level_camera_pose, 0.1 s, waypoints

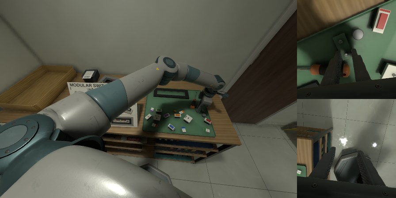R 601 425 8, 0 100 0, -12 0 -99, 55. L 375 641 437, 0 100 0, -34 0 -94, 25. Base. Head 27 50. Camera 668, 0 77 64, 100 0 0
R650606252500600500488500401055 L594660359500600500466500406025 B500500500 E500500

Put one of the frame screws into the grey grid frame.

L594660359500600500466500406000 E496498
